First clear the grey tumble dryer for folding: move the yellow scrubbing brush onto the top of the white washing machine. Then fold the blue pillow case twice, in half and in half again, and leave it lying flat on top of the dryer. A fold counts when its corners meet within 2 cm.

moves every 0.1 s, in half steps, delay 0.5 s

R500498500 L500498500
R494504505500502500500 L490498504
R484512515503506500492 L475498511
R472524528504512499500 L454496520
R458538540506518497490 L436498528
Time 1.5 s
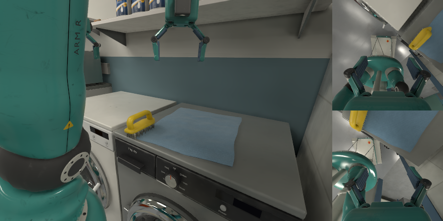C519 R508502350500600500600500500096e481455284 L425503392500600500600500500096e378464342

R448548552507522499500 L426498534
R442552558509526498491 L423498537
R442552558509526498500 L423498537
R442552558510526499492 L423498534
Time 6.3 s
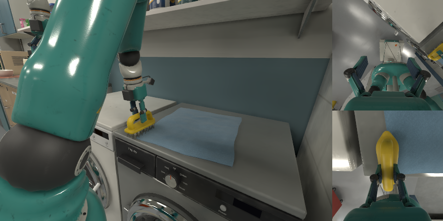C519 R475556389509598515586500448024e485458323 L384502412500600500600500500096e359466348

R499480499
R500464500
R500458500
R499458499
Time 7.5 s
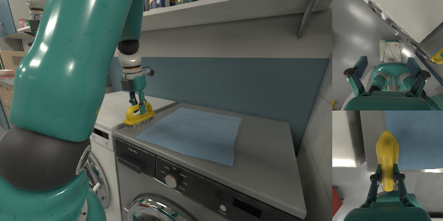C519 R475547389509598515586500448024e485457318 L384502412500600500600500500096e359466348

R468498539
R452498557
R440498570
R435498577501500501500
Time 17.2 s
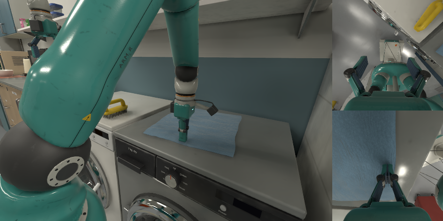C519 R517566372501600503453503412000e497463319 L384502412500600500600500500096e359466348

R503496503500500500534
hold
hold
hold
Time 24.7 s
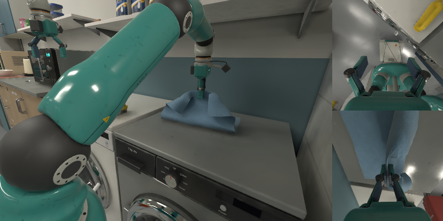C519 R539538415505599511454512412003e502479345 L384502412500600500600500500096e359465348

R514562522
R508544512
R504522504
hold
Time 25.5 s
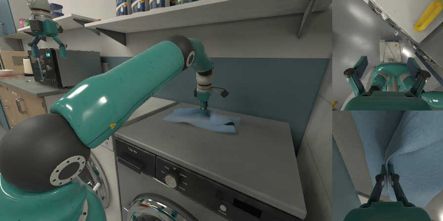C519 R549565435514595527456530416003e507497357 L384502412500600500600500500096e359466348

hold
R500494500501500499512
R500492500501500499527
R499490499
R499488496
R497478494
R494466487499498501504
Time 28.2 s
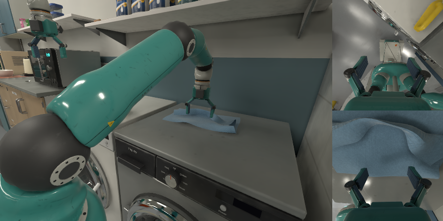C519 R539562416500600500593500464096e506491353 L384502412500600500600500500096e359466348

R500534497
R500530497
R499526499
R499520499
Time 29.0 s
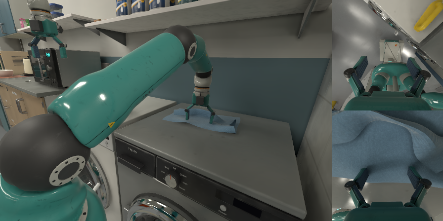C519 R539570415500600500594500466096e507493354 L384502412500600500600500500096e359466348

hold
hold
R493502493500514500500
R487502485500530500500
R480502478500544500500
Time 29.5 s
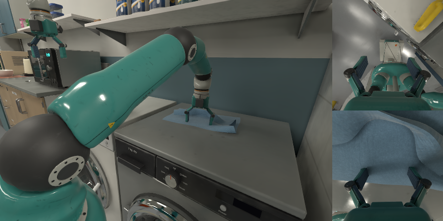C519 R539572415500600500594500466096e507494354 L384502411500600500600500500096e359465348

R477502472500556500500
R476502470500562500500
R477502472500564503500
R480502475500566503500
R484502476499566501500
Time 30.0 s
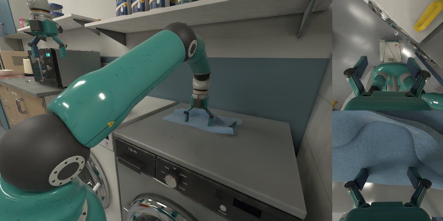C519 R538572413500600500588500453096e507492353 L384502412500600500600500500096e359466348

R488502478499564501500
R493502480500564500500
R498502480500566500500
R503502479499566501500
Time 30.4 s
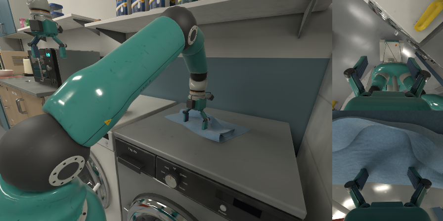C519 R533572408500600501558500419096e506485348 L384502412500600500600500500096e359466348

R507502478499566501500
R510502478500564500500
R514502477500564500500
R517502474499566501500
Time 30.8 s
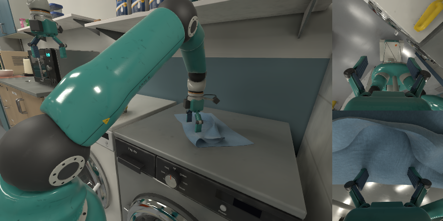C519 R531572404500600501520500402096e505482345 L384502412500600500600500500096e359466348

R520502471499566501500
R524502467500566500500
R527502465500566500500
R529502463499564501500
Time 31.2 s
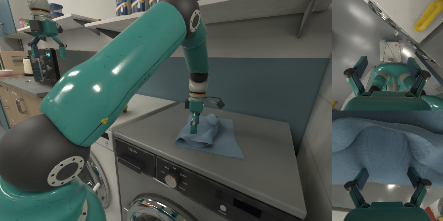C519 R532572399500600501467501406096e505480342 L384502412500600500600500500096e359466348

R532502461499564501500
R532502455497566500500
R532502449497566500500
R531502445500564500500
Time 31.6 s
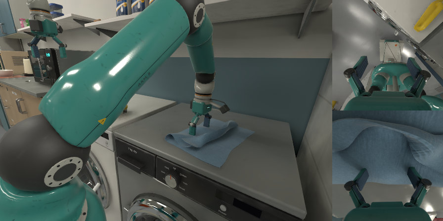C519 R537572394500600501427501432096e507478338 L384502412500600500600500500096e359466348

R522502435500560500500
R507502424500556500500
R487502417499544501500
R469502415497532500500
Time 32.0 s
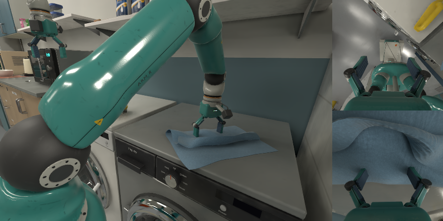C519 R543572385500600500403500474096e509477334 L384502412500600500600500500096e359466348

R459502416497526500500
R456502416499522501500
R456502416499522501500
R459502418499520501500
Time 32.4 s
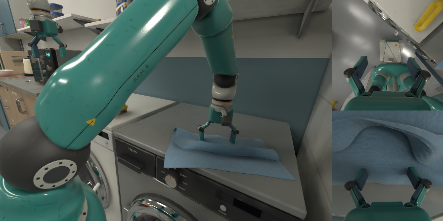C519 R547572371500600501401500516096e509474326 L384502412500600500600500500096e359466348

R465502434499516501500
R474504453499512501500
R486504472
R494502487499502501500
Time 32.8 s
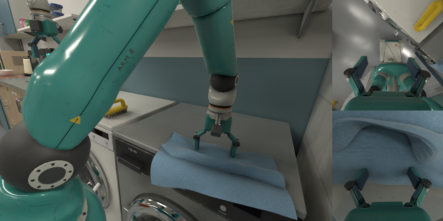C519 R539572354501600501406500534096e503466315 L384502412500600500600500500096e359466348

hold
hold
hold
hold
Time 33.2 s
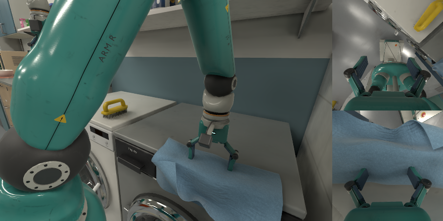C519 R532572342501600501410500544096e497461308 L384502411500600500600500500096e359466348

hold
R508502515499496501500
R518502535499490501500
R531504558500482500500
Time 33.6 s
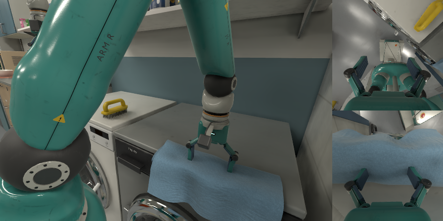C519 R532572341501600501410500544096e497460307 L384502412500600500600500500096e359466348

R537504574500478500500
R541502584500476500500
R541502584500474500500
R538502584503468500500
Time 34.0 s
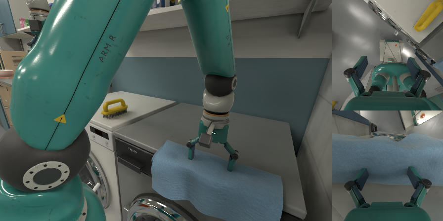C519 R533572343500600500410500543096e497461308 L384502411500600500600500500096e359466348

R534502580503460500500
R518502559500448500500
R502502538500440500500
R497502521503436500500
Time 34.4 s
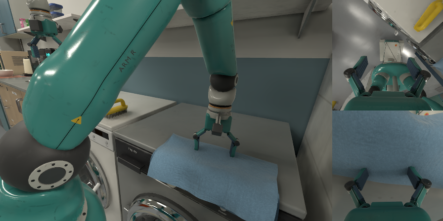C519 R541572359500600499404500528096e504466316 L384502411500600500600500500096e359465348

R500502508503434500500
R503502497500434500500
R506502486500434500500
R509502471500434500500
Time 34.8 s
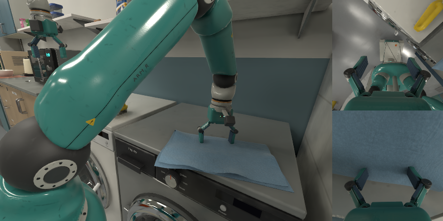C519 R546572373500600499400500495096e509473326 L384502412500600500600500500096e359465348

R511502455500434500500
R517502447500434500500
R523502442500438500500
R523502450500448500500
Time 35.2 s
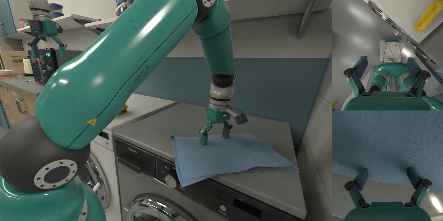C519 R546572374500600500414500449096e509474327 L384502412500600500600500500096e359466348

R519502461500462500500
R510502478499480501500
R505502490
hold
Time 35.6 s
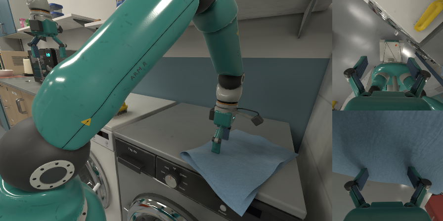C519 R549572365500600501447501415096e509472323 L384502412500600500600500500096e359466348

hold
hold
hold
hold
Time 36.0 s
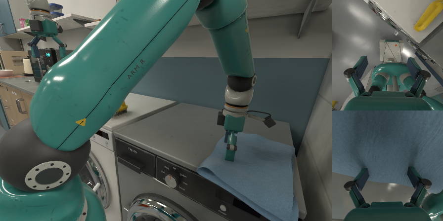C519 R552572359500600501468501405096e510471319 L384502411500600500600500500096e359466348

R488502505499510499500
R475502514500520500500
R465502524500528500500
R462502526499532501500
R466502525500530500500
R471500521501526501500
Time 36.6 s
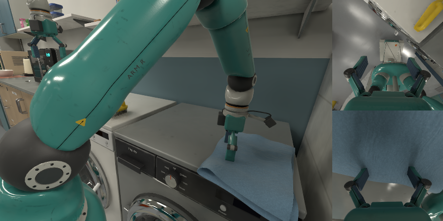C519 R552572359500600501467500406096e510471319 L384502412500600500600500500096e359466348

R481484512501516501500
R492466500500506500490
R495454470506502495494
R491454439513500491485
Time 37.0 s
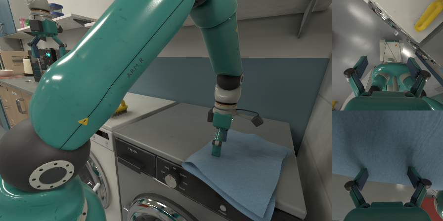C519 R546572363500600500448500414096e508470320 L384502412500600500600500500096e359466348

R486466413518500490500
R484480401518500487482
R483488397519500485500
R483488400519500485491
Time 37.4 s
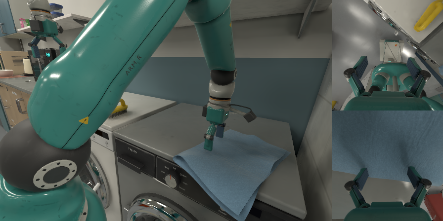C519 R542567365501600501440501420094e505468320 L384502412500600500600500500096e359466348

R485486409518500487500
R486488419515500489500
R490492431510498491496
R493494447509498492500
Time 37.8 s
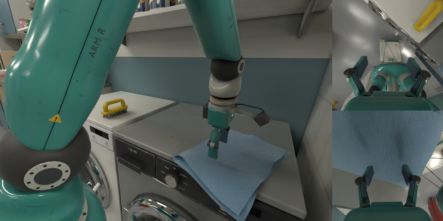C519 R539561346510599514441517421072e493458305 L384502411500600500600500500096e359466348

R495496467506500495500
R498496486
hold
hold
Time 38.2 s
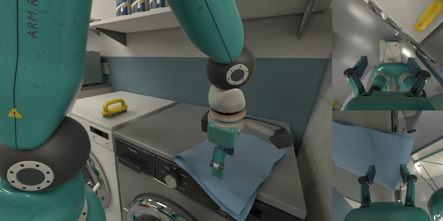C519 R536559326519594527443533425062e478453297 L384502411500600500600500500096e359466348

hold
R509500513497502503504
R518502526494504505512
R530506543490506509500
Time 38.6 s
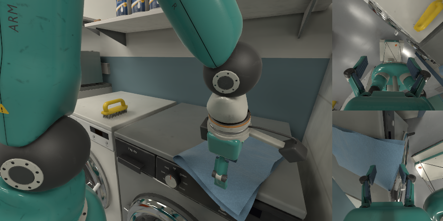C519 R535558320523593530444538426060e473452298 L384502411500600500600500500096e359466348

R541506555488510511511
R547506565486512515500
R553508574485514516512
R557510578482516516500
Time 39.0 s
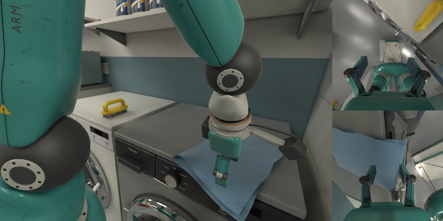C519 R536559322521593528443536426064e474452298 L384502411500600500600500500096e359466348

R557510578482516516512
R551512572484514515500
R546518566485512513500
R532528544491508508500
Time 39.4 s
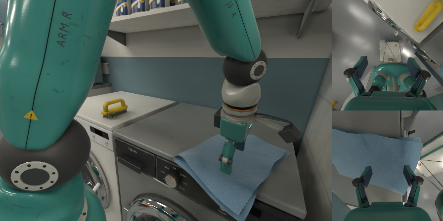C519 R545560335514597518435522427081e487455300 L384502411500600500600500500096e359465348

R513534518497504503500
R503530500
R500524497
R501514499
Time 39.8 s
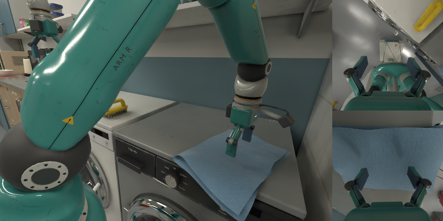C519 R557564352503600503426504433096e504466312 L384502412500600500600500500096e359465348

R500504500
hold
hold
hold
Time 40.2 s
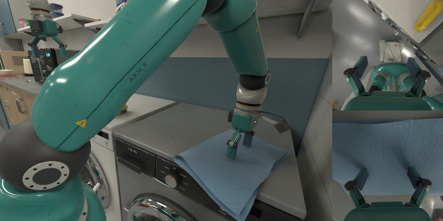C519 R560571356500600500424500435096e512473319 L384502411500600500600500500096e359466348

hold
R500502506500494500500
R499502514500486500500
R497502521500480500500
R497502521500480500500
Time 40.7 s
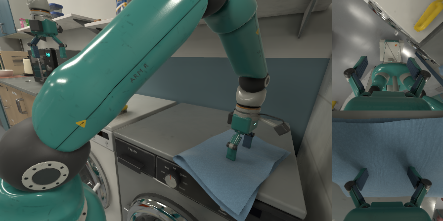C519 R560572356500600500424500435096e512474319 L384502411500600500600500500096e359466348

R499502523500480500500
R497502524501478501500
R497502521501480501500
R498502518500484500500
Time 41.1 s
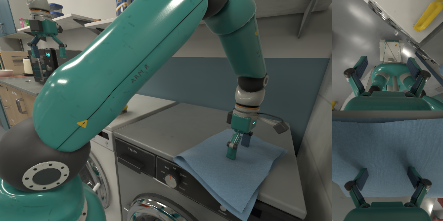C519 R560572358500600500428500430096e513474320 L384502411500600500600500500096e359466348

R498502513500490500500
R498502504
hold
hold
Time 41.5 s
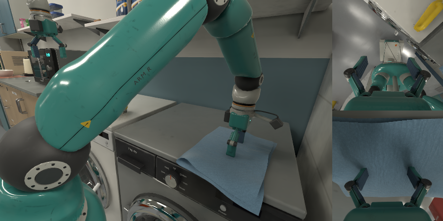C519 R559572362500600500440500420096e513476322 L384502411500600500600500500096e359466348

hold
R500488500
R497472497501498499493
R488456481504500496496
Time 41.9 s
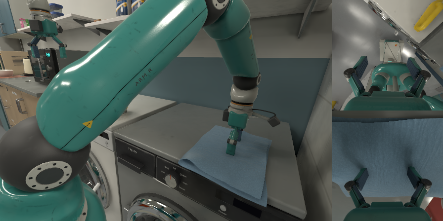C519 R559572364500600500444500417096e513476323 L384502411500600500600500500096e359466348

R477450462509502495488
R465464440513502491500
R456480424515500489485
R451488418518502490500
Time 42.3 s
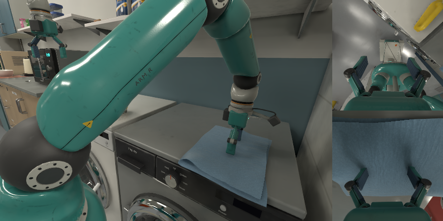C519 R559570364500600500445500417096e513476323 L384502412500600500600500500096e359466348

R451488418518502490492
R451488418516502488500
R449488419516502488491
R453490424516502491500
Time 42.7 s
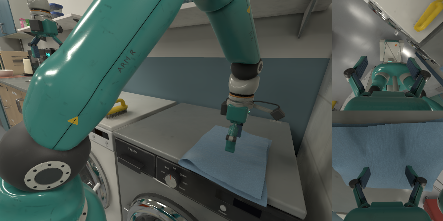C519 R553562355506600508444509418082e505467314 L384502412500600500600500500096e359466348

R458490430513502491496
R469492447509500492500
R479494465506500495500
R491498484
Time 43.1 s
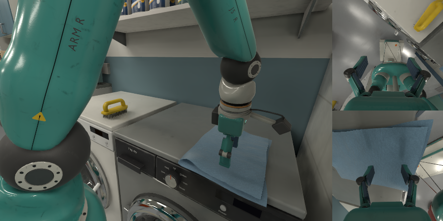C519 R542560337515597521445526421068e489456301 L384502411500600500600500500096e359466348

hold
hold
R500498500
R500500500
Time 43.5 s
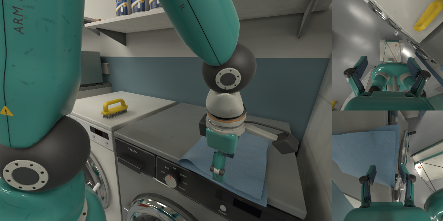C519 R534558324522593530446537424060e474452297 L384502411500600500600500500096e359466348

R501510499
R504522499
R506530500
R505532503
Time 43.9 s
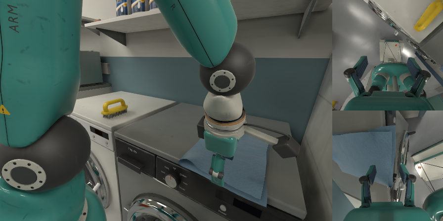C519 R534559322522593530446537425060e473451298 L384502412500600500600500500096e359466348

R504530504
R505526506
R509518510501498499500
R512510516
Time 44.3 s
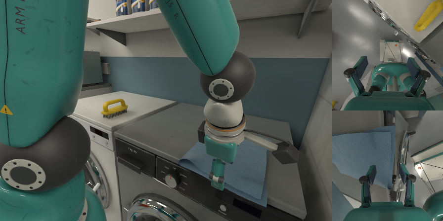C519 R534562322522593530446537425060e475452298 L384502412500600500600500500096e359466348

R513504518500500500500
R513498518
R511486515
R507478510
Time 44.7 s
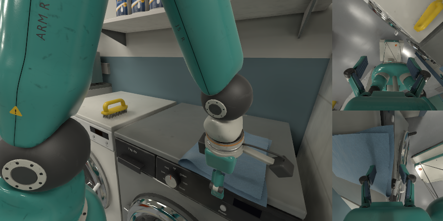C519 R535568323522593530446537425060e483454299 L384502412500600500600500500096e359466348

R504474507
R505474506500500500488
R505480503
R501488501500500500470
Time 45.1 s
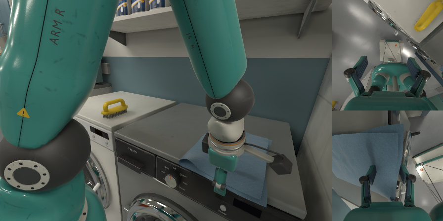C519 R538570328522593530446537424060e487456300 L384502412500600500600500500096e359466348

R499494499
R497498497500500500468
R497500497
R497502497500500500478
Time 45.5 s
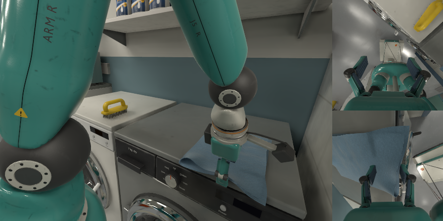C519 R539565329522593530446537424059e484454299 L384502412500600500600500500096e359466348

R497504494
R497504494
hold
hold
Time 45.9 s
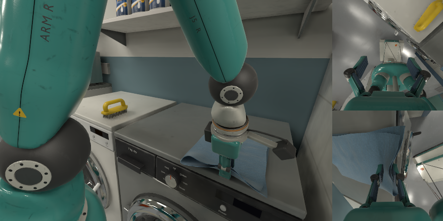C519 R539564329522593530446537424016e483454299 L384502412500600500600500500096e359466348

hold
hold
R504494507494500505500
R509488516488498511500
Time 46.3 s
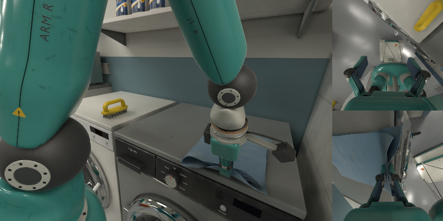C519 R539565328522593531446538425003e483454299 L384502412500600500600500500096e359466348

R516478524481498515500
R521470529476500516500
R528460534474502518500
R532454539474502518500
R533452543478500514500
